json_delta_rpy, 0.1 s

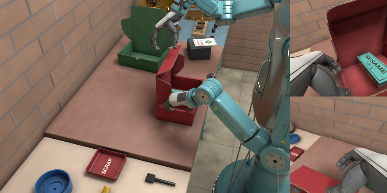R 513 -29 270, -23 50 -84, 96 -1 -27, 60, tips 15 9 124, 21 84 126, 4 84 125. L 412 120 95, 2 -43 -90, -100 -9 2, 50, tips 15 -14 124, 21 -79 126, 4 -79 125. Base. Camera 235 942 849, 28 -72 -64, -94 -33 -5

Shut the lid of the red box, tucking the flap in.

{"right": {"position": {"x": -9.5, "y": -0.4, "z": -12.3}, "rotation": {"roll": 0.0, "pitch": -2.0, "yaw": 0.2}}, "left": {"position": {"x": 0.0, "y": -0.9, "z": -3.4}}}
